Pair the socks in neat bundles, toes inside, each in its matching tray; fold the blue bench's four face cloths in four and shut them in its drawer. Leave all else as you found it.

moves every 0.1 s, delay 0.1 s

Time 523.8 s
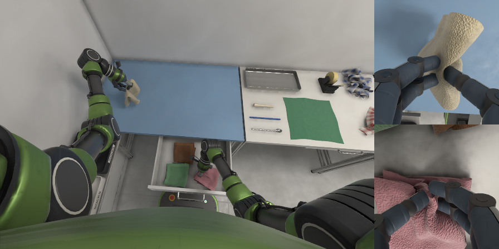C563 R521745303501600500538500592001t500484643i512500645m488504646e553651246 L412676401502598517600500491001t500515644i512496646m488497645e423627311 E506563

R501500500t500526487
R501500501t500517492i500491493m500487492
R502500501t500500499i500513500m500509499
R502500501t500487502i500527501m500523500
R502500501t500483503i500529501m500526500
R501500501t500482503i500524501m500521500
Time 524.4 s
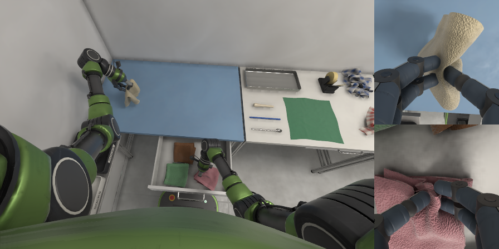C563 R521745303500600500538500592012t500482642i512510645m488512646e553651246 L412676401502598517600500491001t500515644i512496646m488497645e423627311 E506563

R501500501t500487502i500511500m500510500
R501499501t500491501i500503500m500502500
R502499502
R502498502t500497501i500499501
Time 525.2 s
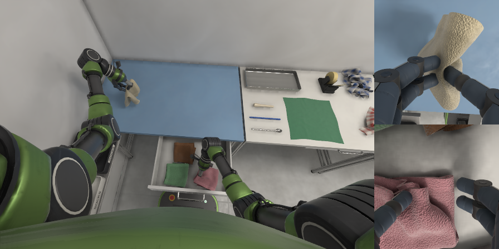C563 R522744305500600500538500592051t500463646i512531647m488530646e553650247 L412676401502598517600500491001t500515644i512496646m488497645e423627311 E506563

R492484498t500505500
R490481498t500504500
R489480497500498500500t500503499
R490479496500495500500
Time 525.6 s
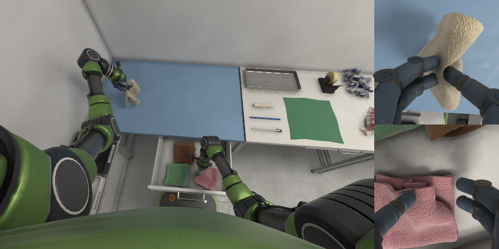C563 R520739305501600500538499592046t500468646i512530647m488530646e553651245 L412676401502598517600500491001t500515644i512496646m488497645e423627311 E506563

R490479495500494501500
R490479494500493501500
R489478493500493500500
R489479492500493500500
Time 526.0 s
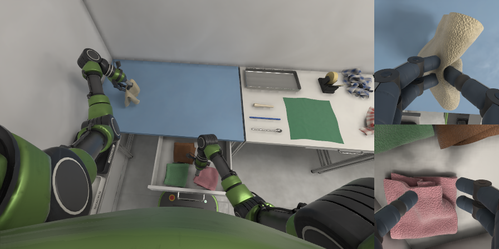C563 R516732304500600500533500594044t500469645i512530647m488530646e553651244 L412676401502598517600500491001t500515644i512496646m488497645e423627311 E506563

R492484494
hold
hold
hold
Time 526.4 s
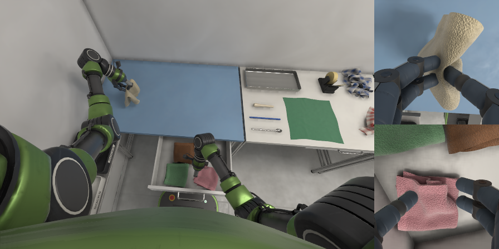C563 R513727302500600501527499596044t500469645i512530647m488530646e554651243 L412676401502598517600500491001t500515644i512496646m488497645e423627311 E506563

hold
R492498499500498500500t500502500i500498500
R481495500500497500500t500506499i500495499m500496500
R466493500500495500500t500502499i500498499m500499500
R455493501500494500500t500507499i500494499m500495500
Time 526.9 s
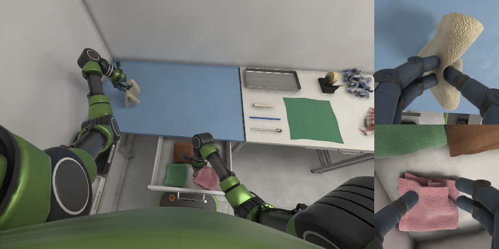C563 R511726302500600500526500597041t500471645i512529647m488530646e553651244 L412676401502598517600500491001t500515644i512496646m488497645e423627311 E506563

R448495500500494500500t500498501i500501501m500500501
R448497501500494501500
R462498500
Ri500501500
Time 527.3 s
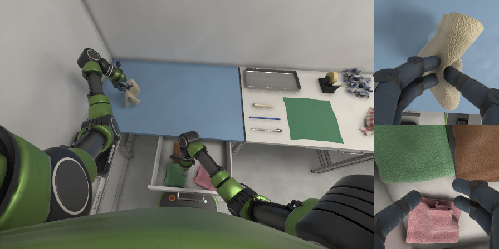C563 R495725302501600500519499598037t500473645i512527647m488528647e548650251 L412676401502598517600500491001t500515644i512496646m488497645e423627311 E506563

hold
hold
hold
hold
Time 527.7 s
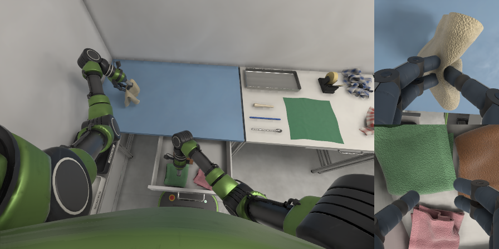C563 R490724303500600500517500598040t500471646i512528647m488528647e545649253 L412676401502598517600500491001t500515644i512496646m488497645e423627311 E506563

hold
hold
R483503499500498500500
R466507499500496500500
R451513500500495500500
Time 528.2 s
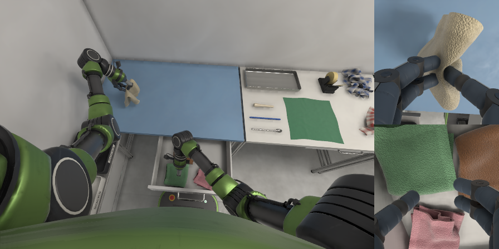C563 R489725303500600500517500599040t500471646i512528647m488528647e545649254 L412676401502598517600500491001t500515644i512496646m488497645e423627311 E506563

R448516500500495500500
R456516500500496500500
R468513499500496500500
R482508499
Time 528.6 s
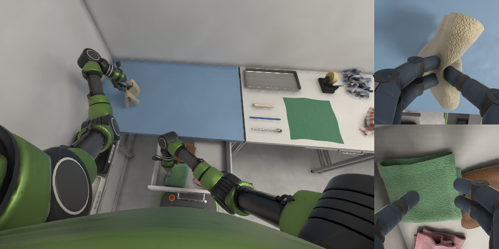C563 R473730303501600500512500599040t500471646i512528647m488528647e533646262 L412676401502598517600500491001t500515644i512496646m488497645e424627311 E506563

L502498498
hold
hold
hold
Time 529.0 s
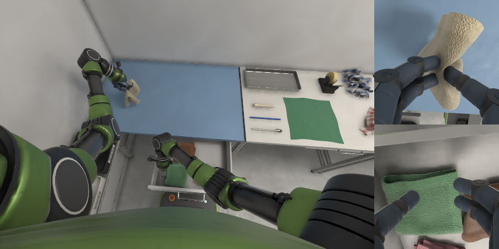C563 R469732303501600500509500600040t500471646i512528647m488528647e529644265 L412676401502598517600500491001t500515644i512496646m488497645e424627311 E506563

hold
hold
hold
hold
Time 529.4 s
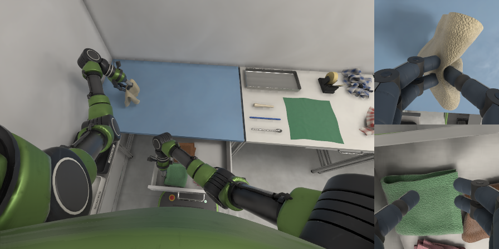C563 R469732303500600500509500600040t500471646i512528647m488528647e529644265 L412676401502598517600500491001t500515644i512496646m488497645e424627311 E506563

hold
hold
hold
R502508496500499500500
R503516493500497500500
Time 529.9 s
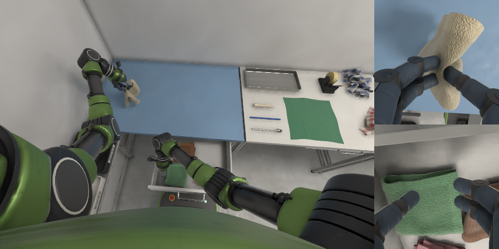C563 R469732303500600500509500600040t500471646i512528647m488528647e529644265 L412676401502598517600500491001t500515644i512496646m488497645e424627311 E506563

R503522491500496500500
R503523492500495501500
R502521493500495501500
R502519494501495500500
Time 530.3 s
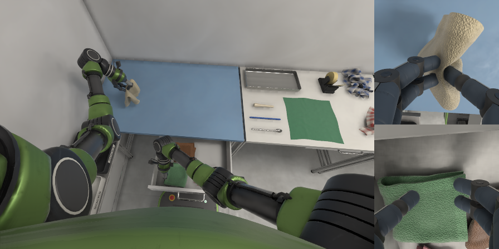C563 R469738301500600500506500600040t500471646i512528647m488528647e527643266 L412676401502598517600500491001t500515644i512496646m488497645e424627311 E506563

R501517496501496500500
R501516497
R501514498
R502512498
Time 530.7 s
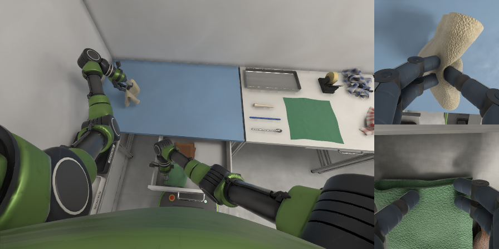C563 R469744300500600500501500600040t500471646i512528647m488528647e524641269 L412676401502598517600500491001t500515644i512496646m488497645e424627311 E506563

R501508499
hold
Rm500501500
Ri500501500
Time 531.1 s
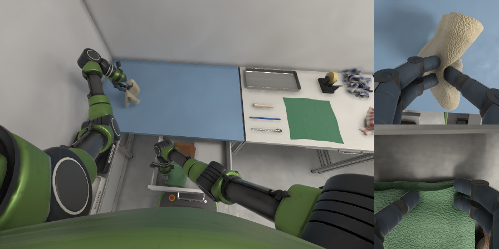C563 R469746300500600500501500600039t500471645i512527647m488527646e521640271 L412676401502598517600500491001t500515644i512496646m488497645e423627311 E506563

Rt500499500
R502504498
hold
Rm500501501
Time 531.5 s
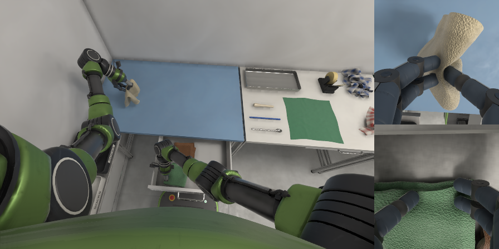C563 R469746300500600500501500600040t500471645i512528647m488528646e521640271 L412676401502598517600500491001t500515644i512496646m488497645e423627311 E506563

Rt500499501
hold
Ri500501500
Rm500501502
Rt500504501i500495500m500497501
Rm500496501
Rm500495500
Rt500499500i500495500m500495500
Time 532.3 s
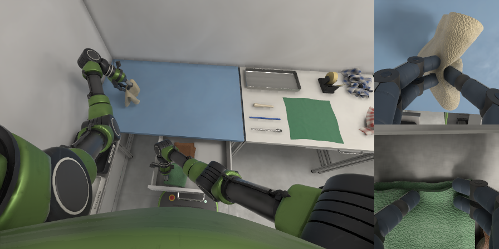C563 R469746300500600500501500600036t500472645i512525647m488526646e522640271 L412676401502598517600500491001t500515644i512496646m488497645e423627311 E506563

Rt500499500i500495500m500495500
Ri500495500
Ri500495500m500496500
Ri500495500m500496500
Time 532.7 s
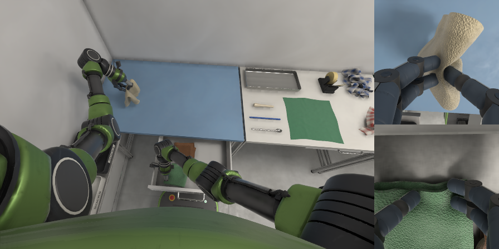C563 R469746300500600500500500600032t500472645i512520647m488523646e522640271 L412676401502598517600500491001t500515644i512496646m488497645e423627311 E506563

Ri500495500m500496500
Ri500495500m500496501
Ri500495500
Ri500494500m500496501
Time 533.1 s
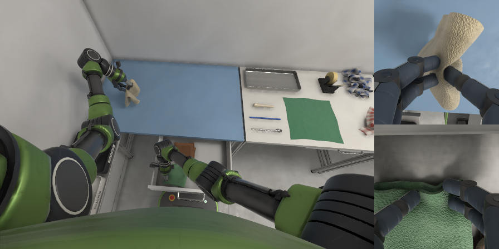C563 R469746300500600500500500600028t500472645i512515647m488520646e522640271 L412676401502598517600500491001t500515644i512496646m488497645e423627311 E506563

Ri500494500m500495500
Ri500494500m500499500
Ri500494500
Ri500494499
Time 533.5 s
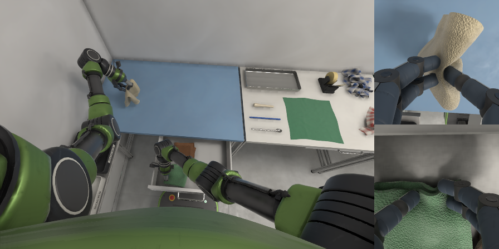C563 R469746300500600500500500600025t500472645i512509647m488518647e522640271 L412676401502598517600500491001t500515644i512496646m488497645e423627311 E506563

Ri500493499
Ri500496499
Rt500512497i500491496m500491497
Rt500524491i500484490m500482493
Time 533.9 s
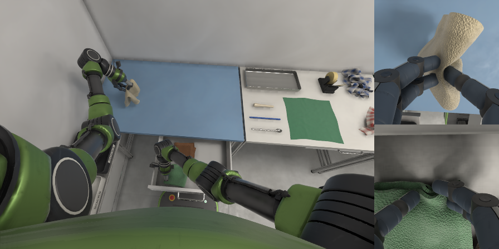C563 R469746300500600500500500600022t500472645i512503647m488519646e522640271 L412676401502598517600500491001t500515644i512496646m488497645e423627311 E506563

Rt500532485i500478486m500476489
Rt500525488i500482489m500480491
Rt500522490m500484494
hold
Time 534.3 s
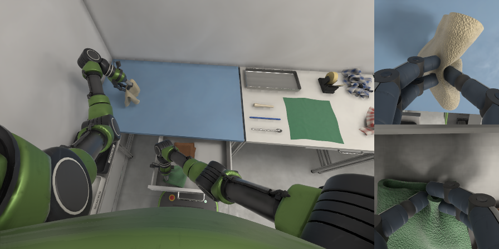C563 R470747299500600500500500600002t500484641i512497643m488507642e522640271 L412676401502598517600500491001t500515644i512496646m488497645e424627311 E506563

Ri500481489
Rt500522490m500485493
hold
hold
Rm500485493
Rt500523489
hold
Ri500480489
hold
hold
Ri500480488m500484493
hold
hold
Rt500524489
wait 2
R502497498m500484492
R502491499
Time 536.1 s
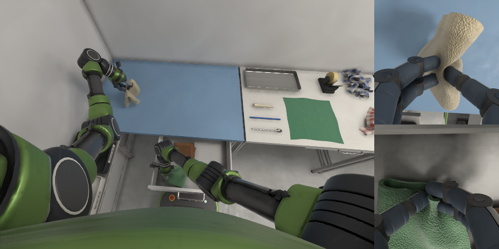C563 R469747300500600500500500600001t500484642i512497645m488506643e522640271 L412676401502598517600500491001t500515644i512496646m488497645e423627311 E506563

R503487498t500524488
R504484499
R504482499500501500500m500484492
R505482499500502500500
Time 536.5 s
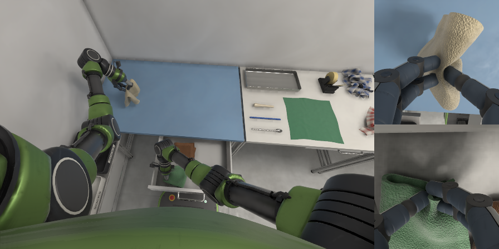C563 R470743299500600500501500600000t500484642i512497645m488506643e525642268 L412676401502598517600500491001t500515644i512496646m488497645e424627311 E506563

R506483500500503500500
R508484500500503500500
R509485500500503500500
R510486500500503500500
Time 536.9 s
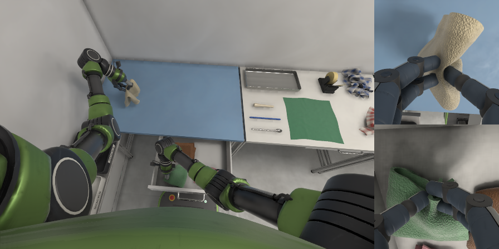C563 R472737300500600500503500600000t500484642i512497645m488505644e530644264 L412676401502598517600500491001t500515644i512496646m488497645e424627311 E506563

R508490500
R505494500
R502497500500501500500
hold
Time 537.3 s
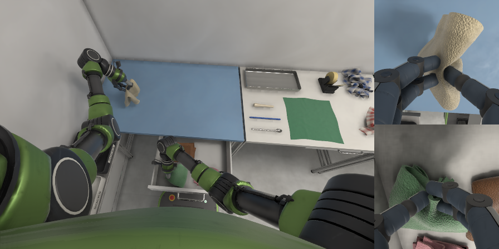C563 R474734300500600500506500600000t500484642i512497645m488505644e533646262 L412676401502598517600500491001t500515644i512496646m488497645e423627311 E506563

hold
hold
R496507498500499500500
R492514497500497500500
R490518497500496500500
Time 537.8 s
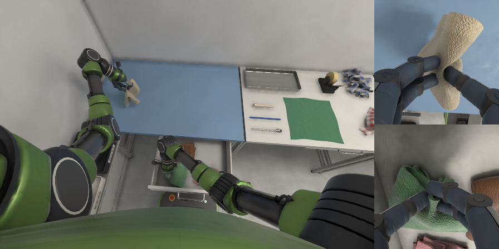C563 R474735300500600500506500600000t500484642i512497645m488505644e533646262 L412676401502598517600500491001t500515644i512496646m488497645e423627311 E506563

R490518498500496500500
R493517498500497500500
R495516499
R498514499
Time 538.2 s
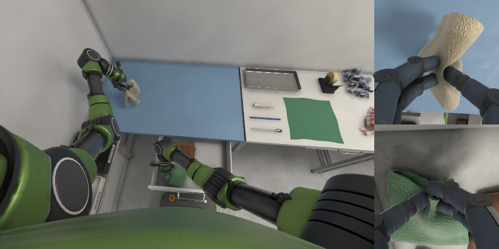C563 R471741299501600500502500600000t500484642i512497645m488505643e527643266 L412676401502598517600500491001t500515644i512496646m488497645e424627311 E506563

R500512499
R500507499
hold
hold
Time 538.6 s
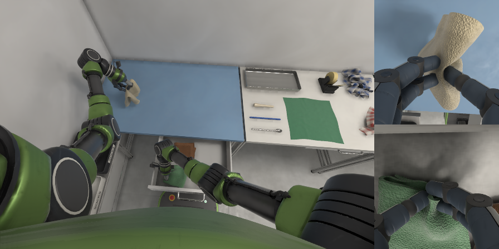C563 R470745299501600500501500600000t500484642i512497645m488505643e523641269 L412676401502598517600500491001t500515644i512496646m488497645e424627311 E506563

hold
R501500499
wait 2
Rt500521490i500484489m500488493
Rt500507497i500503498m500502499
Rt500491503i500525502m500519503
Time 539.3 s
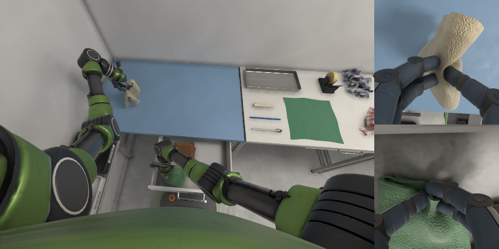C563 R470745299500600500501500600000t500484642i512497645m488505643e523641269 L412676401502598517600500491001t500515644i512496646m488497645e424627311 E506563

Rt500484503i500531502m500524503
Rt500481504i500531502m500524503
Rt500484502i500517500m500519501
Rt500489502i500506500m500514501
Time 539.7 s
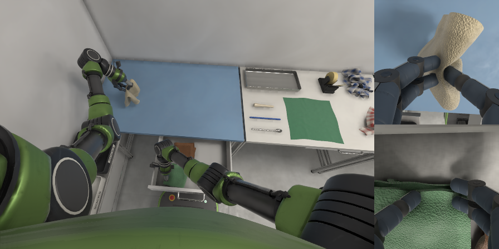C563 R470745299500600500501500600039t500471645i512528647m488527646e523641269 L412676401502598517600500491001t500515644i512496646m488497645e424627311 E506563

Rt500492501
Rt500498500m500502500
Rt500510498i500494499m500491499
Rt500521495i500487497m500482497
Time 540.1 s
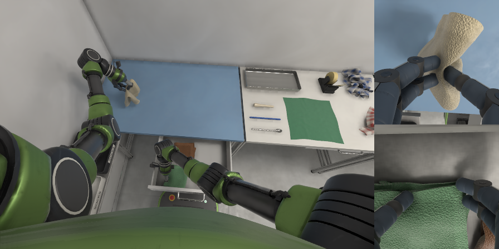C563 R470745299500600500501500600052t500464646i512530647m488537647e523641269 L412676401502598517600500491001t500515644i512496646m488497645e424627311 E506563

Rt500529490i500481494m500476494
Rt500521493i500484496m500482496
Rt500508499i500492499m500491499
Rt500499503i500499502m500497501
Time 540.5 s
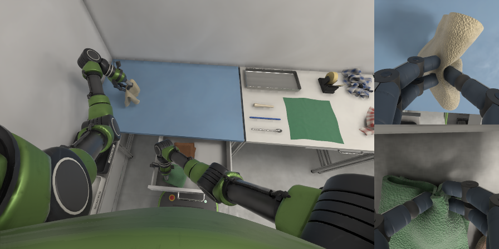C563 R470745299500600500501500600010t500489639i512514642m488518643e523641269 L412676401502598517600500491001t500515644i512496646m488497645e424627311 E506563

Rt500497503i500501502m500499501
R501497499t500497503m500499501
R501495499t500497502i500501501
R500493499t500497502i500501501m500500501
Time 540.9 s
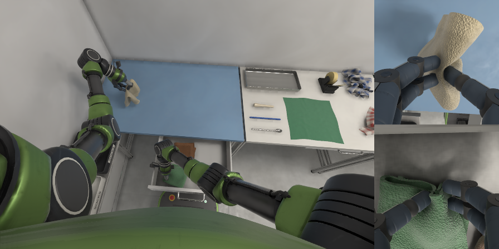C563 R470745299500600500501500600014t500485643i512515645m488519645e523641269 L412676401502598517600500491001t500515644i512496646m488497645e424627311 E506563

R500491500500501500500
R500487502t500498501
R499484505500502500500
R499480507t500499501i500500501
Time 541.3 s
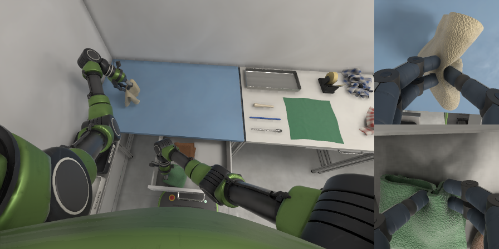C563 R470742300500600500502500600018t500483644i512516646m488519646e525642268 L412676401502598517600500491001t500515644i512496646m488497645e424627311 E506563

R498476508501502500500
R499478507
R500486504500501500500
Rt500492500i500509500m500507500
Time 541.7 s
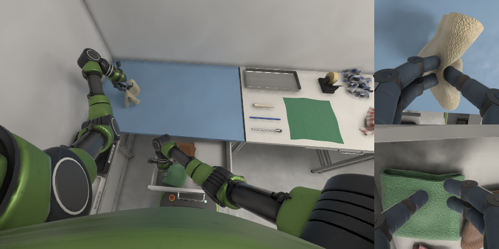C563 R469735303500600500504500600019t500482645i512517647m488519646e527643267 L412676401502598517600500491001t500515644i512496646m488497645e424627311 E506563

Rt500487500i500513500m500511500
Ri500512500
hold
hold
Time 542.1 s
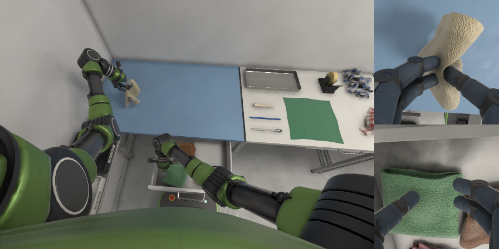C563 R469734303500600500504500600041t500470645i512528647m488528646e527643267 L412676401502598517600500491001t500515644i512496646m488497645e424627311 E506563

R501506502t500500501i500499500m500501500
R501513504t500506499i500495499m500496499
R501517505t500503500i500497500m500497500
R501518505500499500500t500507498i500495499m500495499
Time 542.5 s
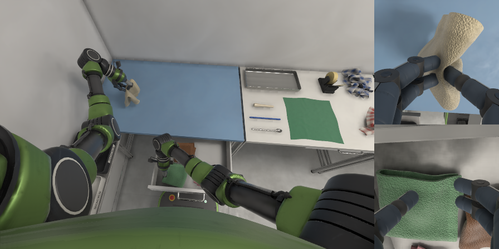C563 R469737304501600500504500600039t500472645i512527646m488528646e526642268 L412676401502598517600500491001t500515644i512496646m488497645e423627311 E506563

R500517504t500513496i500490497m500490498
R500516503t500499500i500501500m500500501
R501514501
R501513500
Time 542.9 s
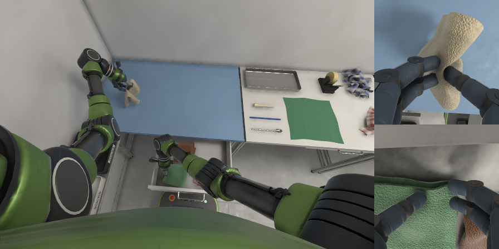C563 R469743305501600500503500600028t500478644i512522645m488523646e521639273 L412676401502598517600500491001t500515644i512496646m488497645e424627311 E506563

R501511499t500497501
R501510499m500501500
R501506499t500499501
hold
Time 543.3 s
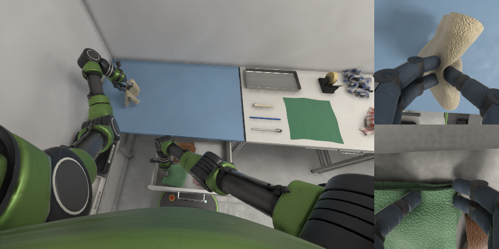C563 R469747306501600499503501600036t500473645i512526646m488526647e517635277 L412676401502598517600500491001t500515644i512496646m488497645e424627311 E506563

hold
Rt500498501
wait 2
Rt500503501i500496500m500495500
Rt500504501
